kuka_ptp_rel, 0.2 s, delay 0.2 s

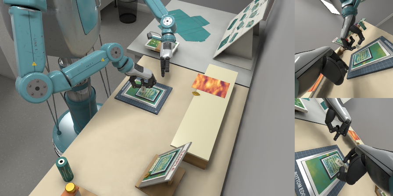R joints 3 39 -38 123 -1 -67 49, 375 -192 54, 7 0 -100, 100 7 7, 7, tips 18 31 107, 18 61 108, 6 45 64. L joints 55 11 -82 62 118 -31 -76, 451 -101 64, 3 -40 -91, -6 91 -40, 0, tips 21 -44 80, 18 -47 124, 6 -43 74. Torso joints 389. Base. Camera 441 -908 764, -5 68 -73, 99 10 3

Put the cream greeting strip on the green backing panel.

R: PTP_REL {A1 -2.42, A2 -5.75, A3 -1.47, A4 -2.96, A5 -8.68, A6 -2.75, A7 5.75}
R: GRIP(0.0)
L: PTP_REL {A1 0.01, A2 -0.09, A3 0.00, A4 -0.12, A5 0.00, A6 -0.02, A7 -0.01}
